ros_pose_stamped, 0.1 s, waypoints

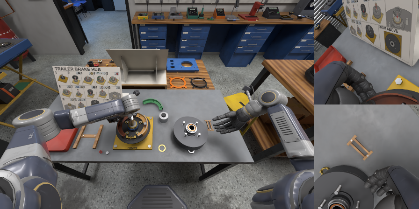R 430 -300 151, -5 90 -43, 8 -43 -90, 64, tips 15 8 124, 21 86 126, 4 86 125, -12 86 122, -28 89 109. L 484 215 96, 1 3 -100, -35 -94 -3, 0, tips 15 -38 124, 24 -53 125, 7 -54 125, -10 -40 65, -21 -39 59. Base. Head 0 50. Camera 111 -1 677, 64 0 -77, 0 -100 0
right_pose: {position: {x: 0.4303, y: -0.3000, z: 0.1510}, orientation: {x: -0.846, y: -0.044, z: -0.001, w: 0.532}}
right_gripper: {position: 0.0636}
right_thumb: {thumb_x: 0.0150, thumb_y: 0.0077, thumb_z: 0.1243}
right_index: {index_x: 0.0210, index_y: 0.0862, index_z: 0.1256}
right_middle: {middle_x: 0.0042, middle_y: 0.0864, middle_z: 0.1249}
right_ring: {ring_x: -0.0121, ring_y: 0.0863, ring_z: 0.1217}
right_little: {little_x: -0.0280, little_y: 0.0893, little_z: 0.1092}
left_pose: {position: {x: 0.4839, y: 0.2148, z: 0.0960}, orientation: {x: -0.984, y: 0.178, z: -0.001, w: 0.013}}
left_gripper: {position: 0.0002}
left_thumb: {thumb_x: 0.0155, thumb_y: -0.0385, thumb_z: 0.1241}
left_index: {index_x: 0.0239, index_y: -0.0535, index_z: 0.1250}
left_middle: {middle_x: 0.0066, middle_y: -0.0539, middle_z: 0.1249}
left_ring: {ring_x: -0.0099, ring_y: -0.0403, ring_z: 0.0645}
left_little: {little_x: -0.0215, little_y: -0.0392, little_z: 0.0586}
base: {forward: 0.0000, left: 0.0000, turn_left: 0.000}
head: {pan: -0.001, tilt: 0.871}

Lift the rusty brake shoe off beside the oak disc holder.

right_pose: {position: {x: 0.4300, y: -0.3001, z: 0.1511}, orientation: {x: -0.842, y: -0.044, z: -0.001, w: 0.537}}
right_gripper: {position: 0.0640}
right_thumb: {thumb_x: 0.0153, thumb_y: 0.0078, thumb_z: 0.1243}
right_middle: {middle_x: 0.0042, middle_y: 0.0868, middle_z: 0.1249}
right_ring: {ring_x: -0.0119, ring_y: 0.0857, ring_z: 0.1219}
right_little: {little_x: -0.0279, little_y: 0.0893, little_z: 0.1092}
left_pose: {position: {x: 0.4841, y: 0.2152, z: 0.0995}, orientation: {x: -0.984, y: 0.178, z: -0.003, w: 0.013}}
left_thumb: {thumb_x: 0.0210, thumb_y: -0.0778, thumb_z: 0.1006}
left_index: {index_x: 0.0186, index_y: -0.0345, index_z: 0.1153}
left_middle: {middle_x: 0.0042, middle_y: -0.0339, middle_z: 0.1129}
left_ring: {ring_x: -0.0099, ring_y: -0.0403, ring_z: 0.0616}
left_little: {little_x: -0.0204, little_y: -0.0392, little_z: 0.0562}
base: {forward: -0.0003, left: 0.0003, turn_left: 0.000}
head: {pan: 0.009, tilt: 0.865}
